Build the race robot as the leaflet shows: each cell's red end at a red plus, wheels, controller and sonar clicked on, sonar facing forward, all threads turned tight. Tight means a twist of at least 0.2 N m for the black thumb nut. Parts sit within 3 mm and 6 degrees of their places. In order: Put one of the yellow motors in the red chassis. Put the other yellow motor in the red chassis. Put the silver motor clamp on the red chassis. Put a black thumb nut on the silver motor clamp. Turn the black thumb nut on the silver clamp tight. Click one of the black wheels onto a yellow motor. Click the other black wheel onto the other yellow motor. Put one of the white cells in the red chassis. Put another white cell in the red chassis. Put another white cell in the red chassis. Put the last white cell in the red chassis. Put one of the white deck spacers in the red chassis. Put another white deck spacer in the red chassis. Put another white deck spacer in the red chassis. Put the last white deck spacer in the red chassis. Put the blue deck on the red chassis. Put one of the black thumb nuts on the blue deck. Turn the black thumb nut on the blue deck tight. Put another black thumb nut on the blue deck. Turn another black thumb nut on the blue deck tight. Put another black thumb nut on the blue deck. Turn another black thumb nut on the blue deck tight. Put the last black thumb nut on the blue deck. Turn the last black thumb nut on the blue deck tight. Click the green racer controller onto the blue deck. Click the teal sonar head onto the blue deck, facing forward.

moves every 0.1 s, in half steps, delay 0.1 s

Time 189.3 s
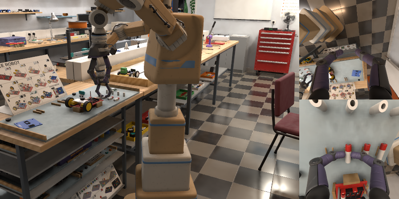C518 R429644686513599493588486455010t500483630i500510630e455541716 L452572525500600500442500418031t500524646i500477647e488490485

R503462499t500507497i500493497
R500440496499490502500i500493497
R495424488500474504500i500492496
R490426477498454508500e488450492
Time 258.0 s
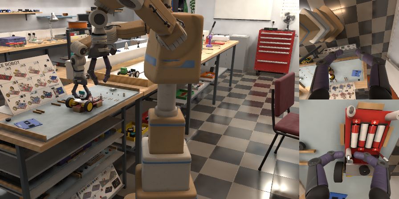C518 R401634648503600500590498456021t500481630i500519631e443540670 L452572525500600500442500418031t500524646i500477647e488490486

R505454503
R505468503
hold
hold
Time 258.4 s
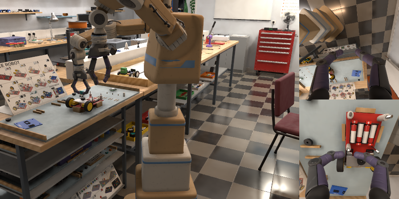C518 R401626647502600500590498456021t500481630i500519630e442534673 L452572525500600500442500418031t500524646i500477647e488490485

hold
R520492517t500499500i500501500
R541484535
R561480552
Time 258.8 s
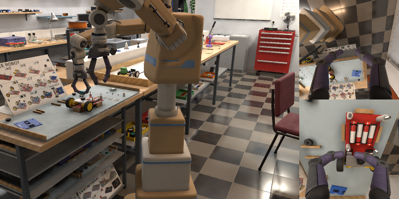C518 R402626648503600500590498456021t500481630i500519631e442534676 L452572525500600500442500418031t500524646i500477647e488490486

R575480564e517478606
R580486571500500500500e525480603
R586492574500500500500e533476598
R588498575e535486593
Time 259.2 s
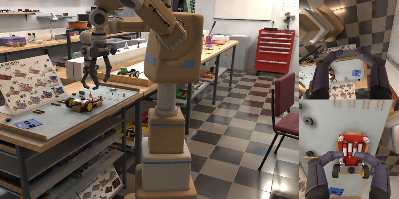C518 R415622660501600500590499456023t500480630i500519631e445529698 L452572525500600500442500418031t500524646i500477647e488490485

R588496573e543492587
R588498575500500500500e550498587
R588498575e555496585
R586502574
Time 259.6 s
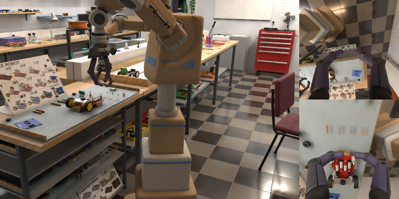C518 R433622675500600500590500456023t500480630i500520631e454527717 L452572525500600500442500418031t500524646i500477647e488490486

R587506572
R580516566
R574524561500500500500
R558526548
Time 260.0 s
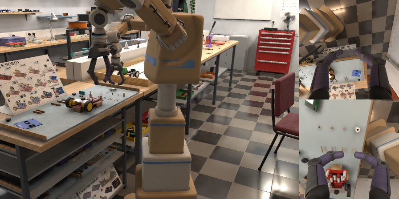C518 R450624689500600500590500456023t500480630i500520631e468529732 L452572525500600500442500418031t500524646i500477647e488490486

R542522533
R520512517
R509502505
hold
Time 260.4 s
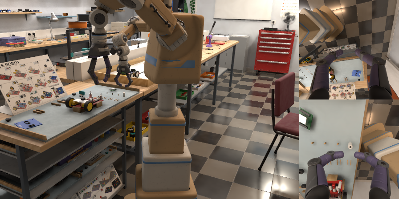C518 R458629697500600500590500456023t500480630i500520631e477532739 L452572525500600500442500418031t500524646i500477647e487490486

hold
hold
hold
R501498498
R499498497
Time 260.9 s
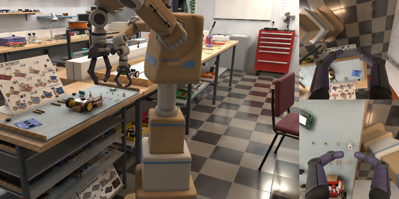C518 R458629697500600500590500456023t500480630i500520631e477532739 L452572525500600500442500418031t500524646i500477647e487490486

hold
hold
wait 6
R506520497
R507542495
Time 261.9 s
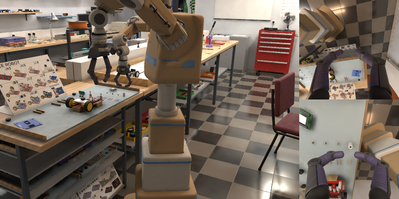C518 R458629697500600500590500456023t500480630i500520631e477532739 L452572525500600500442500418031t500524646i500477647e488490486

R509550496
R506544497
R505536498
R503528499
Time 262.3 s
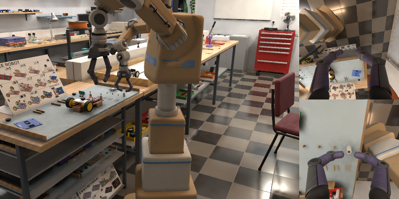C518 R459638696500600500590500456023t500480630i500520631e475537737 L452572525500600500442500418031t500524646i500477647e487490486

R503516499
hold
R503498499
hold
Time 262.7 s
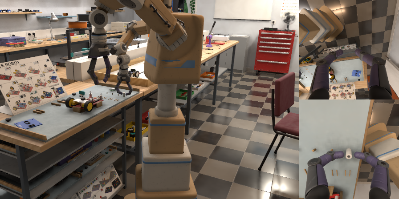C518 R459642696500600500590500456023t500480630i500520631e474539736 L452572525500600500442500418031t500524646i500477647e488490486

Rt500505500i500495500
hold
Rt500505500i500495500
Rt500503500i500495500
Rt500502500i500495500
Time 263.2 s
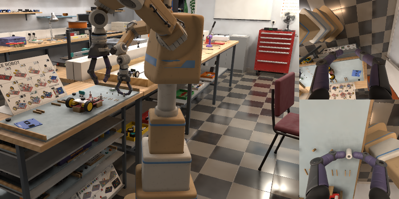C518 R459642696500600500590500456014t500485630i500515631e474539736 L452572525500600500442500418031t500524646i500477647e488490486

Rt500498500i500495500
Rt500500499i500498498
Rt500502498i500496497
R502496501t500505497i500494496
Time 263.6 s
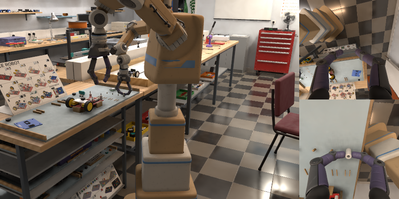C518 R459642696500600500590500456012t500484630i500512631e474539736 L452572525500600500442500418031t500524646i500477647e488490486

R502486501
R503476499t500505498i500493497
R503464499t500505498
R499454497
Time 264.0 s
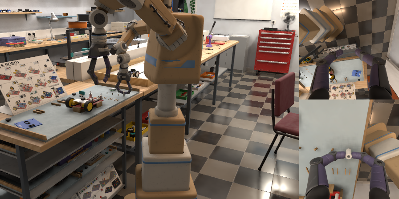C518 R459640696500600500590500456009t500485629i500511630e475538737 L452572525500600500442500418031t500524646i500477647e487490486

R490438484t500503499i500496498
R480428469i500495498
R468424452t500504498i500494497
R460430439t500505498i500493497
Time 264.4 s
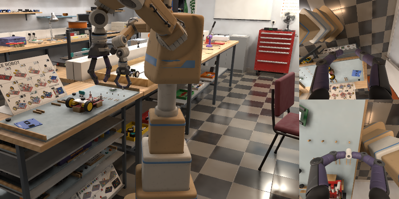C518 R457629693499600499590500456009t500486629i500512630e474533737 L452572525500600500442500418031t500524646i500477647e487490486

R451448425
R443470414i500492496e420476416
R439488410t500504498i500493497e422480410
R437494409t500502499i500496498e431476403
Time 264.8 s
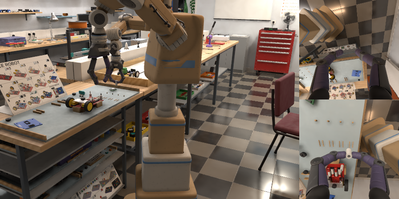C518 R447618679500600500590500456009t500486629i500512630e460527725 L452572525500600500442500418031t500524646i500477647e487490486

R439496410e442484403
R440498411i500495498e452494405
R440498411t500504498i500494497
R439500412i500493497
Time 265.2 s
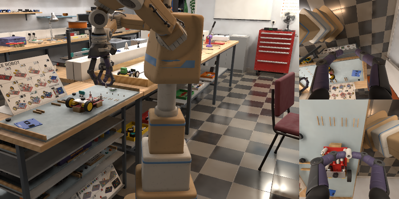C518 R434618660501600500590500456009t500486630i500512630e448523705 L452572525500600500442500418031t500524646i500477647e488490486

R442506416
R446512422t500505498i500492496
R458514438
R470514458i500492496
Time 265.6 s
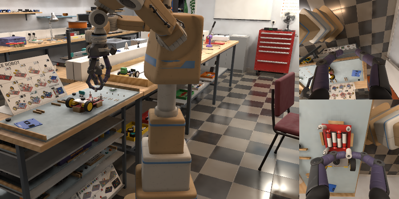C518 R422620643501600500590499456009t500486630i500511630e442526686 L452572525500600500442500418031t500524646i500477647e488490486

R485508481
Ri500493497
Rt500503499i500495498
Rt500502499i500496498
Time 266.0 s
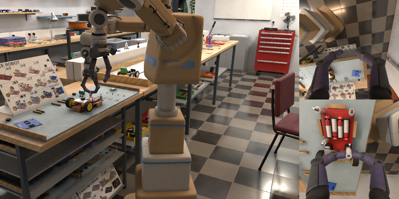C518 R417622637500600500590500456009t500486630i500512630e442528678 L452572525500600500442500418031t500524646i500477647e488490486

hold
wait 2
R503498504
hold
hold
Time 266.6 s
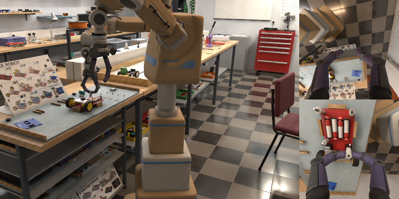C518 R417622637500600500590500456009t500486630i500512631e442528679 L452572525500600500442500418031t500524646i500477647e488490486

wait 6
R508504506499500497500
R512510511498500495500
R511512510
R506510505
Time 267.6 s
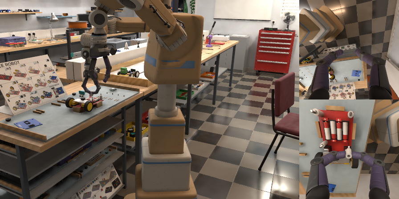C518 R419623638502600499590498456009t500486630i500512631e442529679 L452572525500600500442500418031t500524646i500477647e488490486

R503508504
R504508502
hold
hold
